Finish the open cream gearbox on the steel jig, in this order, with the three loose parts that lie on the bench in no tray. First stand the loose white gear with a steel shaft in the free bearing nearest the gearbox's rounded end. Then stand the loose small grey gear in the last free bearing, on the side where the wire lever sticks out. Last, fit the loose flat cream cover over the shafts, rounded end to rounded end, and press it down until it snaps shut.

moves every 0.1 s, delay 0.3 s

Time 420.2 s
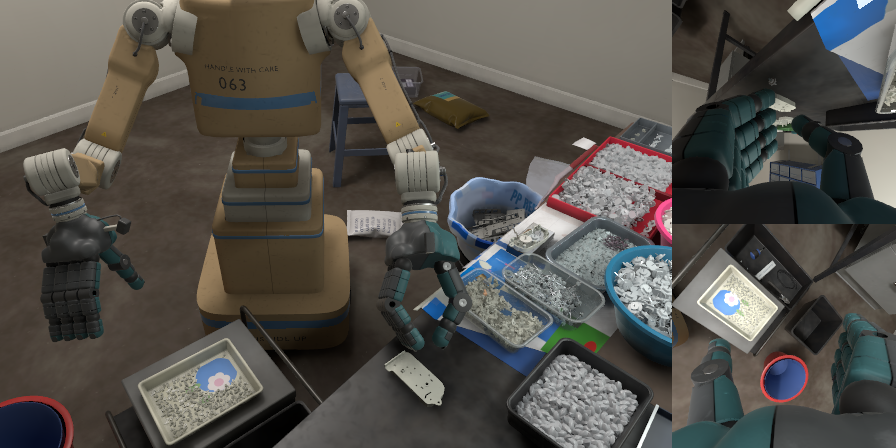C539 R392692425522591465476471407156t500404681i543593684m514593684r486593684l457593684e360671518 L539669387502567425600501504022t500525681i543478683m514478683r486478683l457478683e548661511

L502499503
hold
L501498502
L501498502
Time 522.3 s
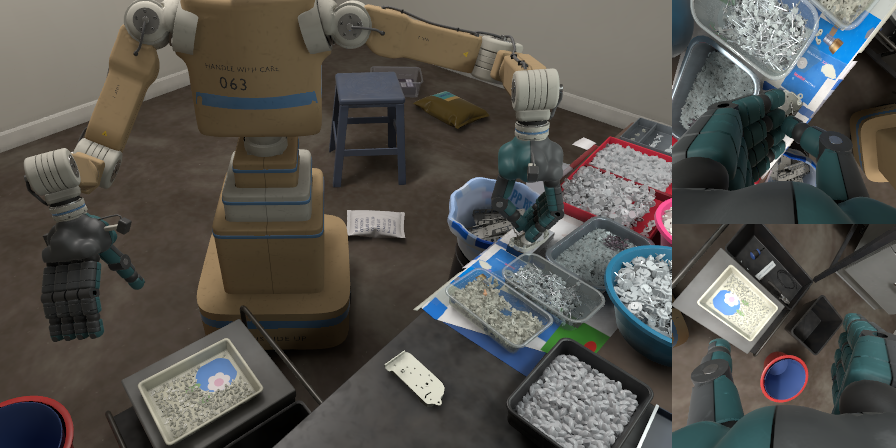C539 R392692425522591465476471407156t500404681i543593684m514593684r486593684l457593684e360671518 L600668458510597479404515523000t500509677i543491682m514491682r486491682l457491682e598621554

hold
hold
hold
hold
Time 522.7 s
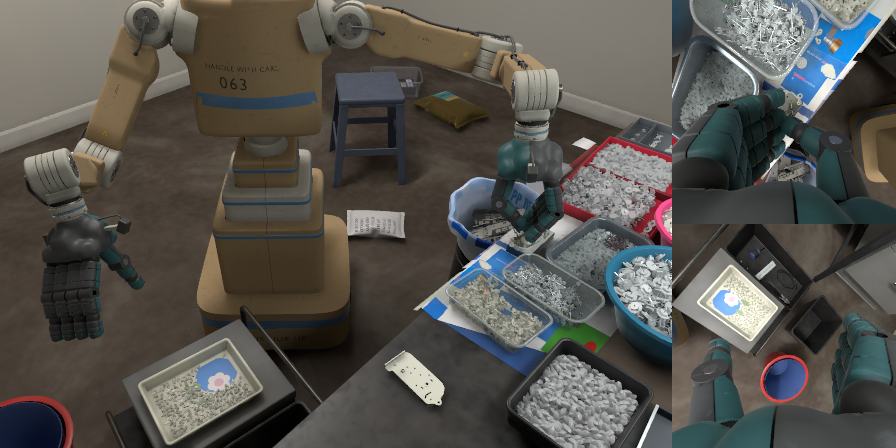C539 R392692425522591465476471407156t500404681i543593684m514593684r486593684l457593684e360671518 L600668458510597478404515523000t500509677i543491682m514491682r486491682l457491682e598621554

hold
hold
L500497502
hold
L500497501
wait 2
L499498501
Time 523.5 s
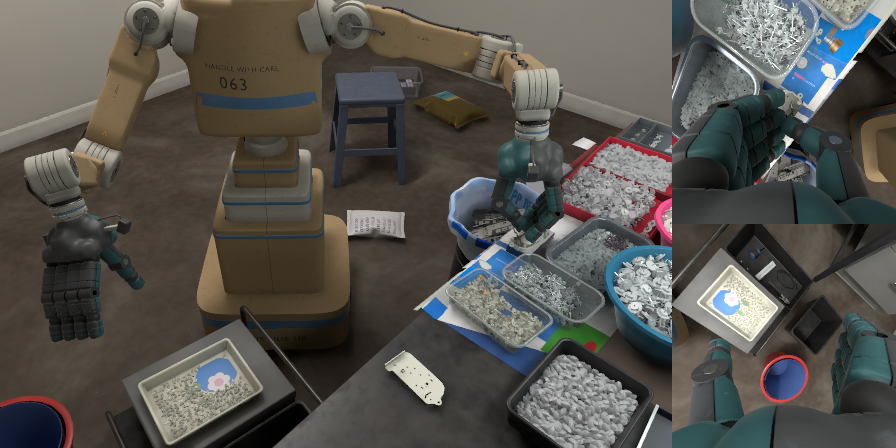C539 R392692425522591465476471407156t500404681i543593684m514593684r486593684l457593684e360671518 L600668458510597479404515523000t500509677i543491682m514491682r486491682l457491682e598621554

L499499501
hold
L500499502
hold
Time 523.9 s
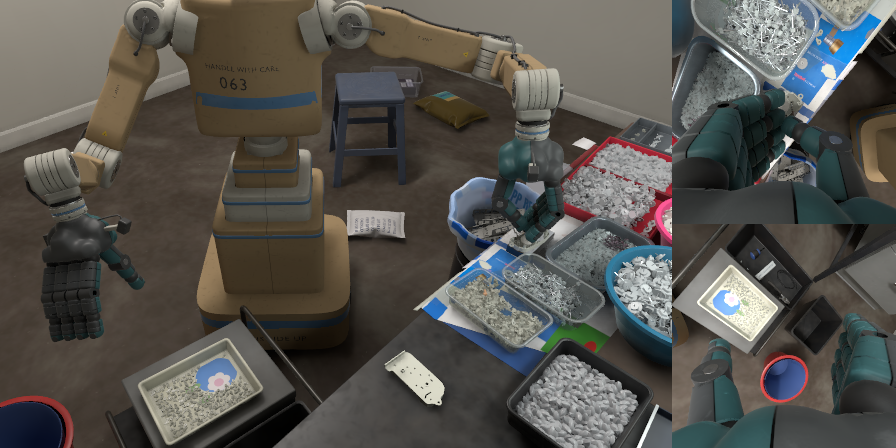C539 R392692425522591465476471407156t500404681i543593684m514593684r486593684l457593684e360671518 L600668458510597478404515523000t500509677i543491682m514491682r486491682l457491682e598621553

hold
hold
hold
hold
